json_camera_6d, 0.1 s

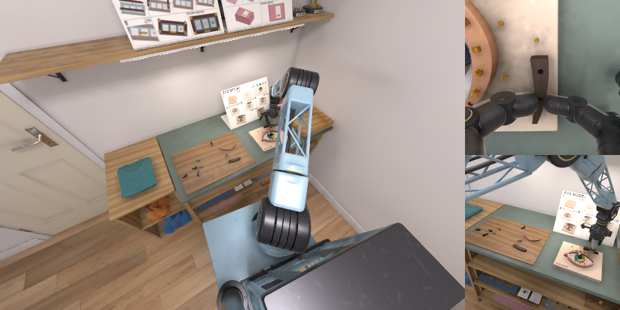R 298 -248 1256, 3 61 79, -37 -73 57, 5, tips 0 -18 159, 30 95 176, 0 11 161, -30 95 176. Camera 904, 0 -59 -81
{"arm": {"position": [0.298, -0.248, 1.256], "rotation": [-0.928, 0.311, -0.207, -0.373, -0.732, 0.570], "gripper": 0.005, "thumb": [0.000, -0.018, 0.159], "index": [0.030, 0.095, 0.176], "middle": [0.000, 0.011, 0.161], "ring": [-0.030, 0.095, 0.176]}}

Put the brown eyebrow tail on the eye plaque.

{"arm": {"position": [0.298, -0.247, 1.258], "rotation": [-0.928, 0.312, -0.206, -0.373, -0.733, 0.570], "gripper": 0.000, "thumb": [0.000, -0.009, 0.154], "index": [0.030, 0.095, 0.176], "middle": [0.000, -0.002, 0.153], "ring": [-0.030, 0.095, 0.176]}}
